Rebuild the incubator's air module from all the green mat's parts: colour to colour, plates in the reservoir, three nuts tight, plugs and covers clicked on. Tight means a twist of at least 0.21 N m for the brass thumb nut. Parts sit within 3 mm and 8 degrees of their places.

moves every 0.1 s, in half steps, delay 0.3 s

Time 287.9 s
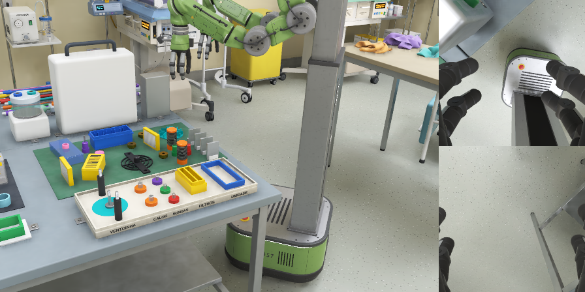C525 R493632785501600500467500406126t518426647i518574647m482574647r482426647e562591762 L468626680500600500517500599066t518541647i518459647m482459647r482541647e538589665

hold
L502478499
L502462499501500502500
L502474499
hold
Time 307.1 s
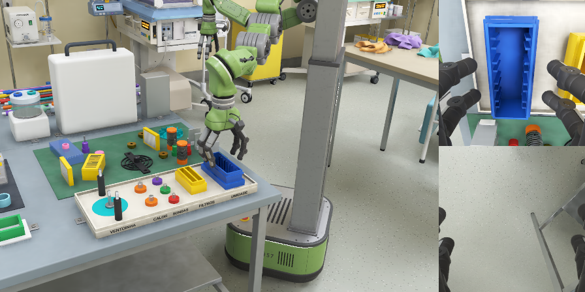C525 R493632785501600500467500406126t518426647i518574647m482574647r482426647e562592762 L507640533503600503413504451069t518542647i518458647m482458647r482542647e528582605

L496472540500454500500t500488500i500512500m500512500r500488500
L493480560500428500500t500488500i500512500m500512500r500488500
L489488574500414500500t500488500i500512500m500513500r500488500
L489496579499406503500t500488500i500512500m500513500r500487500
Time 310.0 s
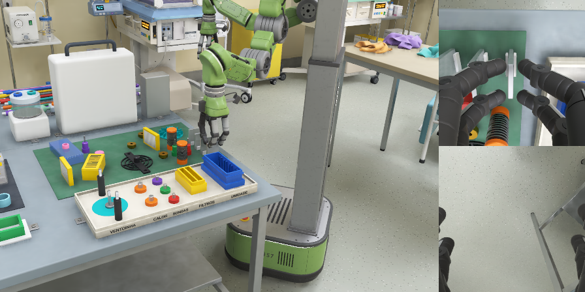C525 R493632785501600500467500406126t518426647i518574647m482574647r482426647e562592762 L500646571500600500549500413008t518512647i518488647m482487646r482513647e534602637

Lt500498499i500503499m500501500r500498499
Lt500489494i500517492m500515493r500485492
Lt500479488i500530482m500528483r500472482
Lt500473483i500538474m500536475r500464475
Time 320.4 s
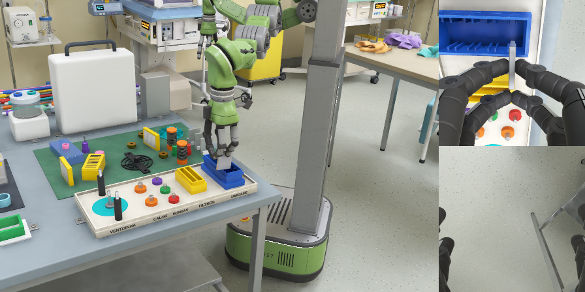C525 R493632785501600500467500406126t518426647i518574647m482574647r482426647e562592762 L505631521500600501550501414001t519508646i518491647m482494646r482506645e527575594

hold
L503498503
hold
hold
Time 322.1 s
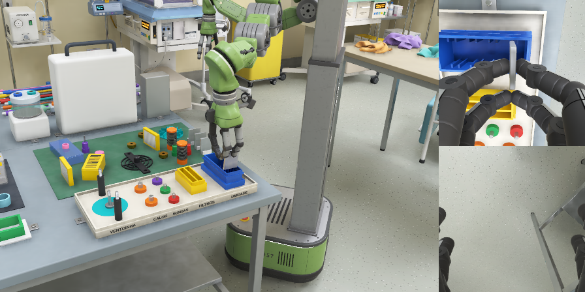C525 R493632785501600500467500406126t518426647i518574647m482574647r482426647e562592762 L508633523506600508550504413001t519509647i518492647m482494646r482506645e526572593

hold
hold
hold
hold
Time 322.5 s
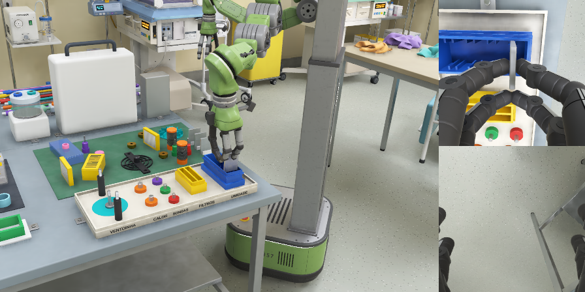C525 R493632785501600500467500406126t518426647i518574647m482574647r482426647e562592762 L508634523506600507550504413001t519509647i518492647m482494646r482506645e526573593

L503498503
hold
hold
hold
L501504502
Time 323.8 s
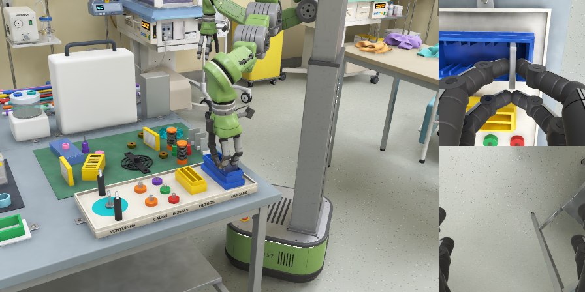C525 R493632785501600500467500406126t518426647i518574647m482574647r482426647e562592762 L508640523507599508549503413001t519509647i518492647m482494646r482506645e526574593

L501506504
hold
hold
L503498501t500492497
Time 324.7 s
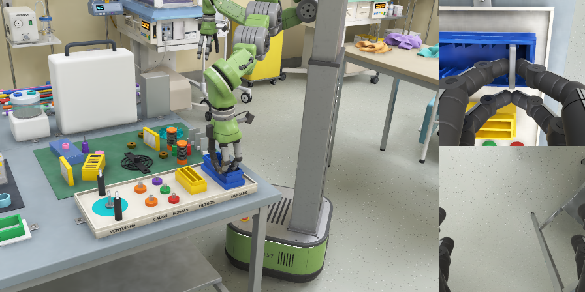C525 R493632785501600500467500406126t518426647i518574647m482574647r482426647e562592762 L508643523507600507549503413001t519509647i518491647m482494646r482506645e526575593

Lt500502500i500499500m500498500r500502500
Lt500503500i500498500m500498500r500502500
Lt500505500i500494500m500494500r500506500
L501496504i500495499m500494500r500506500
L501492504m500494500r500506500
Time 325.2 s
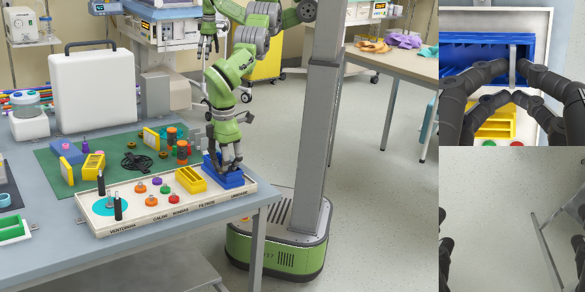C525 R493632785501600500467500406126t518426647i518574647m482574647r482426647e562592762 L508643523507600507549503413005t519511647i518490647m482492646r482508646e526575593

L503476501r500504501
L501460508
L492454541
L481460582
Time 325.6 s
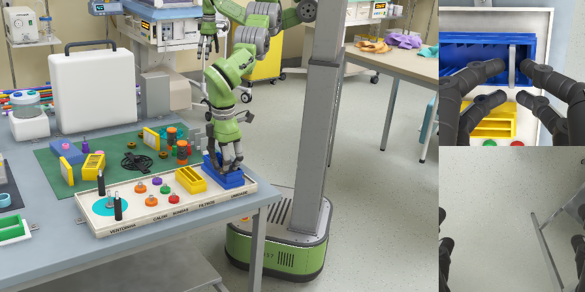C525 R493632785501600500467500406126t518426647i518574647m482574647r482426647e562592762 L508642523507600507549503413014t519515647i518485647m482487646r482513646e526575593

L475480612499500503500
L471500628495500504500
L470512633496500506500
L471518628498500505500
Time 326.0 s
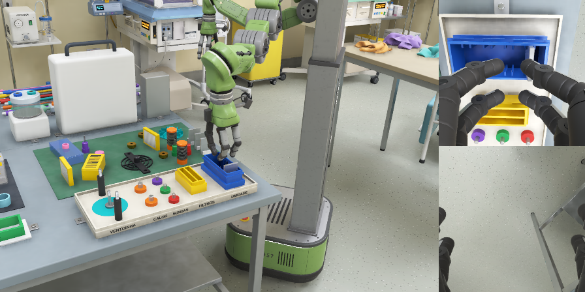C525 R493632785501600500467500406126t518426647i518574647m482574647r482426647e562592762 L506634532506600507549503413015t519516647i518484646m482485646r482516647e526580601

L472526621498500505500
L475528612498500505500
L481524588
L488518560
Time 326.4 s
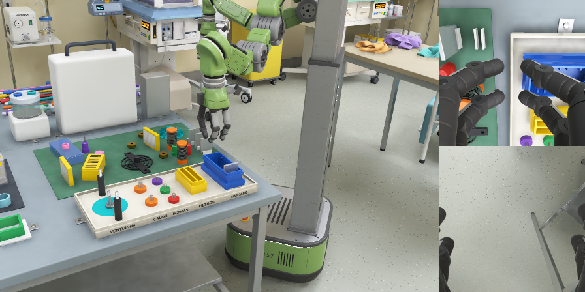C525 R493632785501600500467500406126t518426647i518574647m482574647r482426647e562592762 L499635559502600501549500413015t519516647i518484646m482485646r482516647e529594625

L494510530
Le504488511
hold
hold
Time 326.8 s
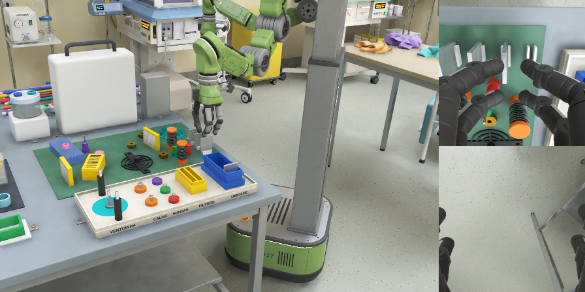C525 R493632785501600500467500405126t518426647i518574647m482574647r482426647e562592762 L495640579500600499549499413015t519516647i518484646m482485646r482516647e533602641

L503512501501498502500e504502505
L503526503
L503528503500498500500
L503522501498498501500
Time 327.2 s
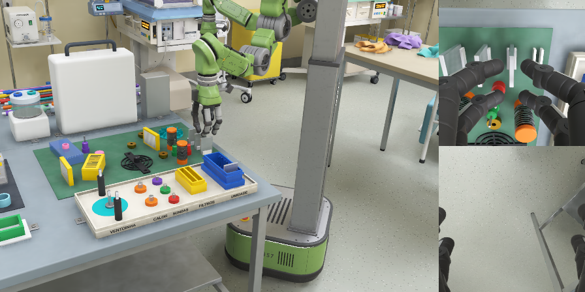C525 R493632785501600500467500406126t518426647i518574647m482574647r482426647e562592762 L494641580500600500549500413015t519516647i518484646m482485646r482516647e533601642

L502512499
L502502499
hold
hold
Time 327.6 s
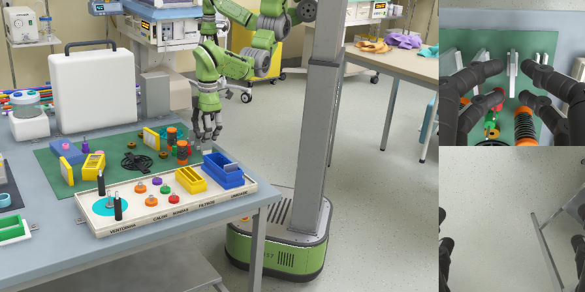C525 R493632785501600500467500406126t518426647i518574647m482574647r482426647e562592762 L494646580500600500551500414015t519516647i518484646m482485646r482516647e534603643

Lt500494500i500504501m500504501r500495500
hold
Lt500494500i500505500m500504500r500495500
Lt500494500i500506500m500506500r500494500
Lt500494500i500506500m500506500r500495500
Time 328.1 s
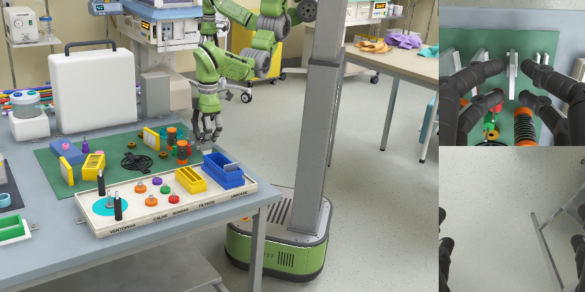C525 R493632785501600500467500406126t518426647i518574647m482574647r482426647e562592762 L494647580499600500551500414014t519515647i518485647m482485646r482515647e534604643

Lt500499500i500501500r500494500
Lt500493497i500510496m500508496r500492496
Lt500483490i500524486m500522487r500478487
Lt500475484i500535477m500534477r500466477
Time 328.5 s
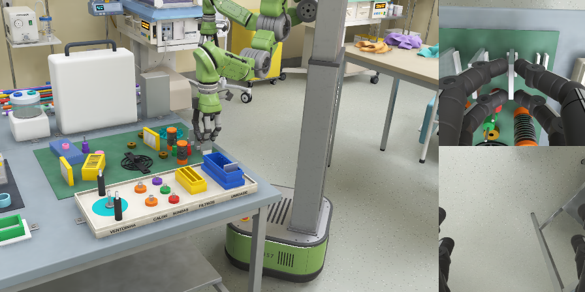C525 R493632785501600500467500406126t518426647i518574647m482574647r482426647e562592762 L494647580499600500551500414003t519508648i518489648m482490647r482509647e534604643

Lt500473483i500537474m500536475r500464475
L503486501t500475484i500537475r500465476
L503466501m500535476
L507444485
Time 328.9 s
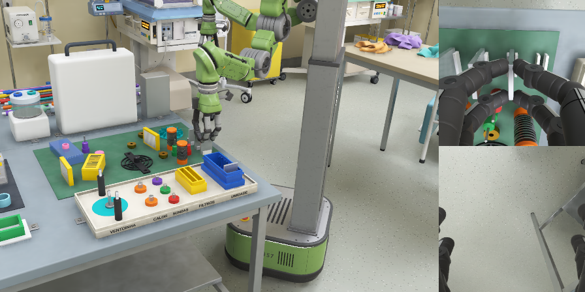C525 R493632785501600500467500406126t518426647i518574647m482574647r482426647e562592762 L494647580499600500551500414000t519506646i518491647m482491646r482507646e534604643

L516426456
L525424424
L531436401502498499500
L535452387
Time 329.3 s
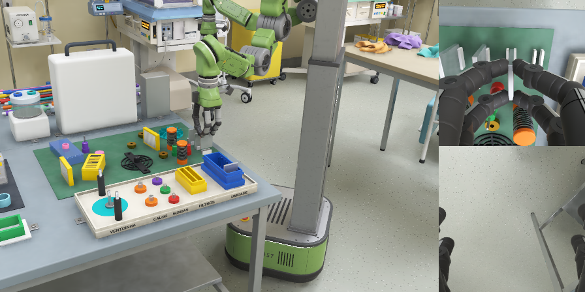C525 R493632785501600500467500406126t518426647i518574647m482574647r482426647e562592762 L495640578499600500551500414000t519506646i518491646m482492646r482507646e534600641

L537464382
Re500502500 L537480382497498499500e498444413
L535498387
L527516413
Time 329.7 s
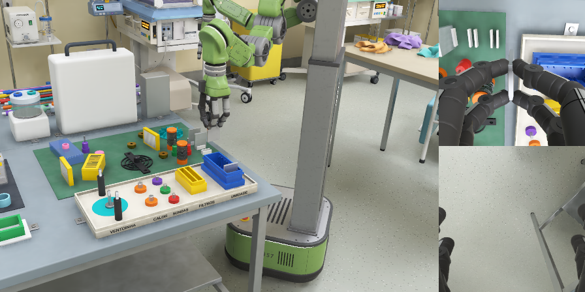C525 R493632785501600500467500406126t518426647i518574647m482574647r482426647e562592762 L500626558500600501551501414000t519506646i518491646m482492646r482507646e530588624

L518532451
L508530480
L502514495
hold
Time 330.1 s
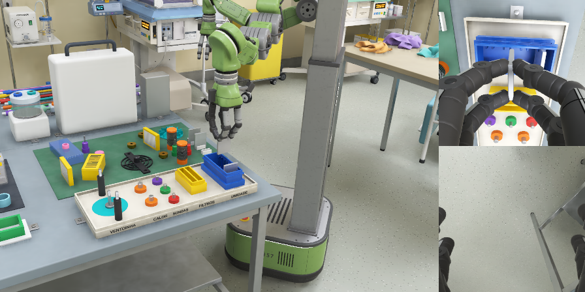C525 R493632785501600500467500406126t518426647i518574647m482574647r482426647e562592762 L507626534500600502552501415000t519506646i518491646m482492646r482507646e529578606

hold
hold
hold
hold
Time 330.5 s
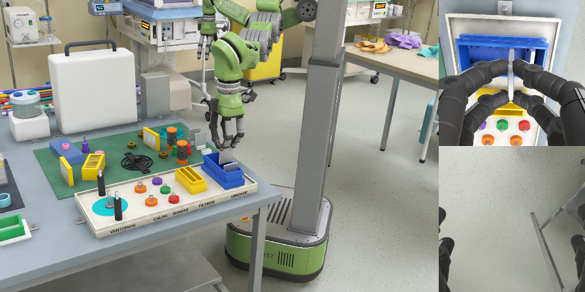C525 R493632785501600500467500406126t518426647i518574647m482574647r482426647e562592762 L508630531500600501552500415000t519506646i518491646m482492646r482507646e530579604

L501500502
hold
L501498502
hold
hold
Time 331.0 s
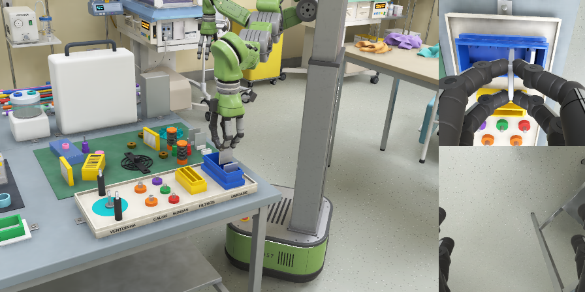C525 R493632785501600500467500405126t518426647i518574647m482574647r482426647e562592762 L508630531500600500552500415000t519506646i518491646m482492646r482507646e530579604

L503502501501504502500
L504506500501510504500
L504510500
L503514501
L501518502
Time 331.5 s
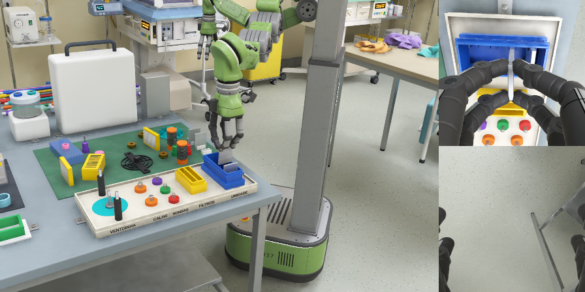C525 R493632785501600500467500406126t518426647i518574647m482574647r482426647e562592762 L508630531500600500551500414000t519506646i518491646m482492646r482507646e530580604

L501522502
L503526501
L503526501
L503522501
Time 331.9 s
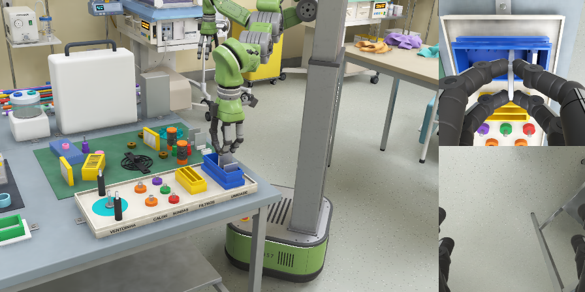C525 R493632785501600500467500406126t518426647i518574647m482574647r482426647e562592762 L508634531499600501548502413000t519506646i518491646m482492646r482507646e530581604

L503516501
L503512501
L503506501
hold
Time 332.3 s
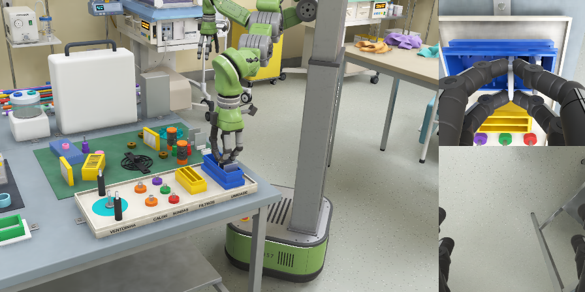C525 R493632785501600500467500406126t518426647i518574647m482574647r482426647e562592762 L508640531499600501548501412000t519506646i518491646m482492646r482507646e530583605

L501500502
hold
hold
Lt500481490i500530483m500528484r500473484
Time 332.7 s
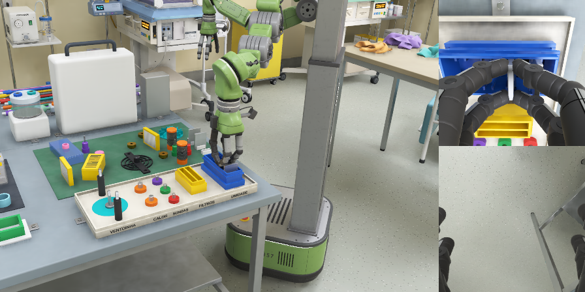C525 R493632785501600500467500406126t518426647i518574647m482574647r482426647e562592762 L508642531499600501548501413000t519506646i518491646m482492646r482507646e530584605

L503498501t500493497i500511496m500510496r500490496
Lt500501500i500499500m500499500r500501500
Lt500501500i500499500m500499500r500501500
L501498502t500501499i500498499m500499499r500501499
Lt500502499i500498499m500498499r500502499
Lt500506500i500495500m500495500r500505500
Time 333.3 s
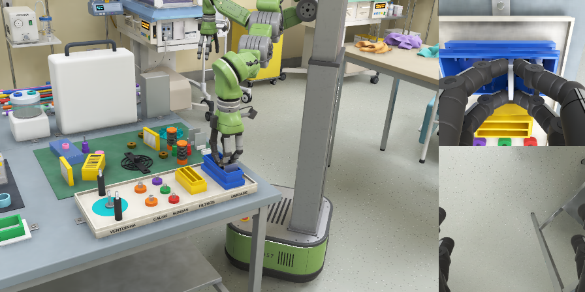C525 R493632785501600500467500406126t518426647i518574647m482574647r482426647e562592762 L508642531499600501548501412001t519507647i518490647m482491647r482508647e530584605

L503492501t500507500i500495500m500494500r500506500
L503474501i500498500m500496500
L501460508t500502500m500499500
L488458547
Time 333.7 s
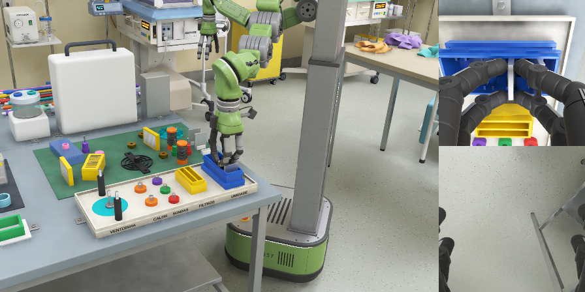C525 R493632785501600500467500406126t518426647i518574647m482574647r482426647e562592762 L508642531499600501548501412007t519510646i518487646m482488646r482511646e530584605

L473468589
L463486614
L459502626
L458514629
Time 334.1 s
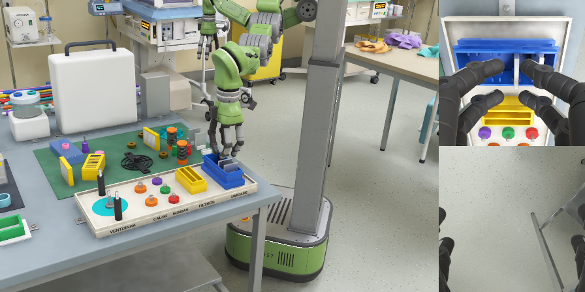C525 R493632785501600500467500406126t518426647i518574647m482574647r482426647e562592762 L507635535499600501548501413015t519515646i518484646m482484646r482516646e530584608

L457518627502498499500
L460524622
L463526614
L473522589502500499500
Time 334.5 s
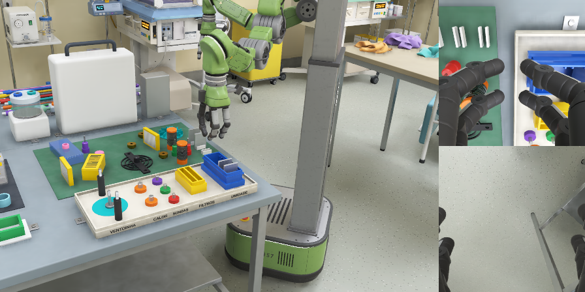C525 R493632785501600500467500406126t518426647i518574647m482574647r482426647e562592762 L498634561499600499548500413015t519515646i518484646m482485646r482516646e531592629

L484516559
L492510531
hold
hold
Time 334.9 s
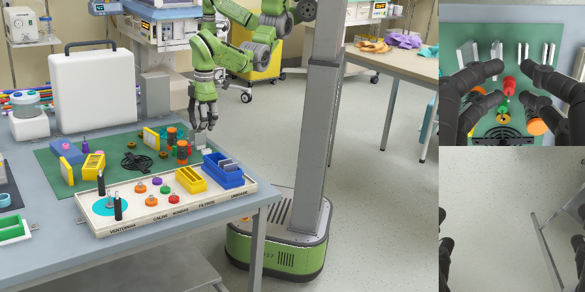C525 R493632785501600500467500405126t518426647i518574647m482574647r482426647e562592762 L490639585499600499549499413015t519515646i518484646m482485646r482516646e534599645

hold
hold
hold
hold
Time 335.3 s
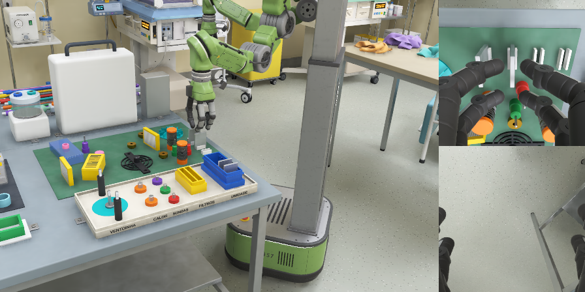C525 R493632785501600500467500405126t518426647i518574647m482574647r482426647e562592762 L489640588500600500549500413015t519515646i518484646m482485646r482516646e535600647

hold
hold
hold
L503514501500498500500
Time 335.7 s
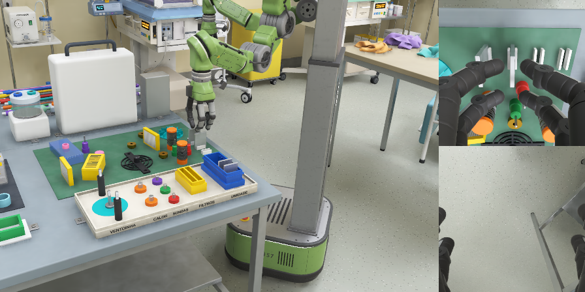C525 R493632785501600500467500406126t518426647i518574647m482574647r482426647e562592762 L489640589499600500549500413015t519515646i518484646m482485646r482516646e535600647

L503526501501496497500
L502526499
L502522499
L502512499
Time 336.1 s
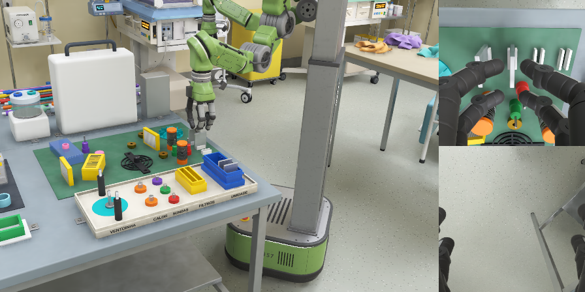C525 R493632785501600500467500406126t518426647i518574647m482574647r482426647e562592762 L489642589499600500550500413015t519515646i518484646m482485646r482516646e535600647

hold
hold
hold
hold
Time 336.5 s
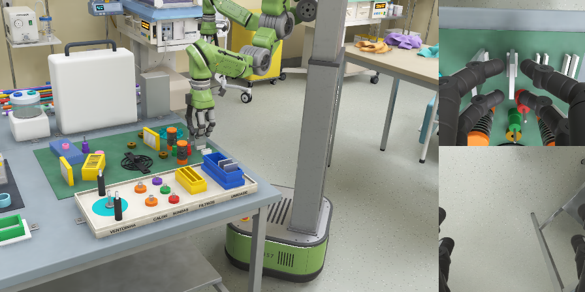C525 R493632785501600500467500406126t518426647i518574647m482574647r482426647e562592762 L489647588501600501551500414015t519515646i518484646m482485646r482516646e535602647

hold
L504498500
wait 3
Lt500496500i500505500m500504500r500496500
hold
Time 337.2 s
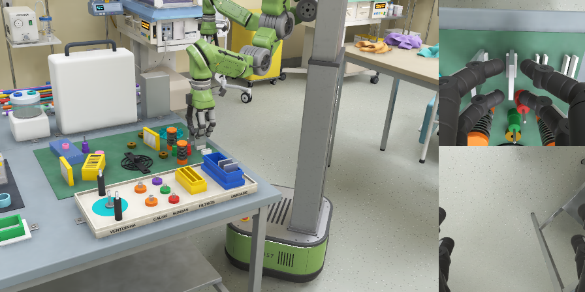C525 R493632785501600500467500406126t518426647i518574647m482574647r482426647e562592762 L490647588501600501551500414015t519515646i518484646m482485646r482516646e535602647

Lt500496500m500504500
Lt500496500i500505500m500504500r500496500
Lt500496500i500505500m500504500r500496500
Lt500496500i500505500m500504500
Lt500501500i500500499m500502500r500496500
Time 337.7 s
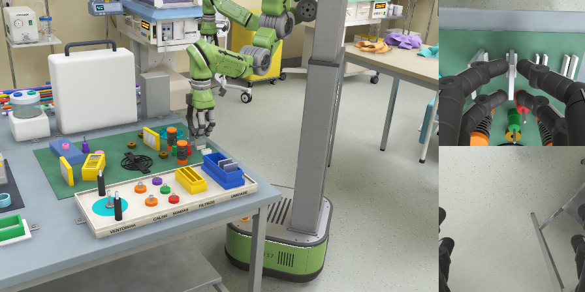C525 R493632785501600500467500406126t518426647i518574647m482574647r482426647e562592762 L489647588501600501551500414006t519511646i518489646m482488646r482512646e535602647

Lt500494497i500509496m500508497r500493497
Lt500484492i500523488m500522489r500479489
Lt500475486i500535478m500533478r500468479
L503486501t500474485i500536476m500535476r500466477
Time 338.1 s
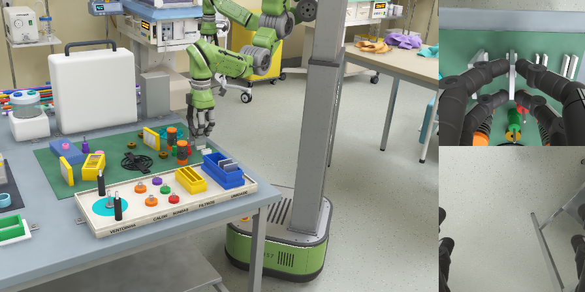C525 R493632785501600500467500406126t518426647i518574647m482574647r482426647e562592762 L489646588501600501551500414004t519510647i518490647m482490647r482510647e535602647

L503464501m500534477
L508444482r500467478
L519430448m500529481r500471481
L529432417i500536476
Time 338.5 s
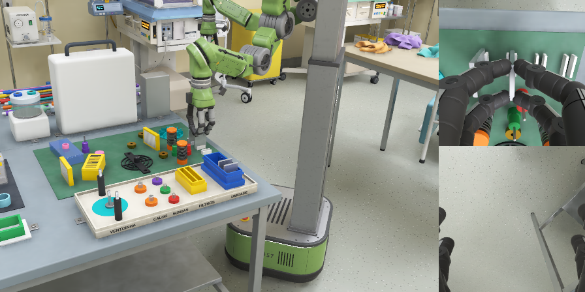C525 R493632785501600500467500406126t518426647i518574647m482574647r482426647e562592762 L490645588501600501551500414000t519508646i518492646m482493646r482508645e535602647

L535446393498498501500
L539458381
L541462380i500535476m500531479r500470479
L540472383
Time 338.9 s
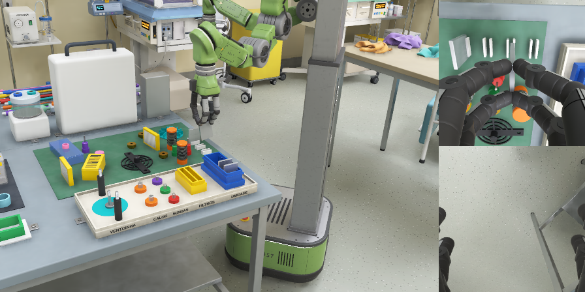C525 R493632785501600500467500406126t518426647i518574647m482574647r482426647e562592762 L494631575500600501551500414000t519508646i518492646m482495645r482506644e532593639

L539490385
L532510407496498501500
L518526446
L509528478
